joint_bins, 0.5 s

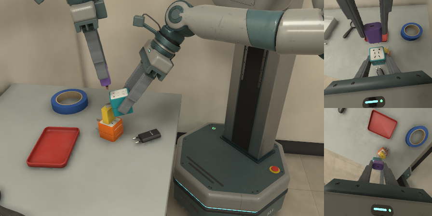R joints 96 -8 -91 41 -75 92 -104, 712 116 215, -11 13 -99, -47 -88 -6, 39. L joints 82 44 -93 116 -131 63 53, 677 144 120, 56 -23 -79, -46 -88 -7, 50. Torso joints 692. Camera 1036 767 588, -51 -65 -56, -79 61 0

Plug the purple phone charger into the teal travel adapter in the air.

128 128 128 129 128 128 129 58 128 120 131 115 132 126 122 78 128
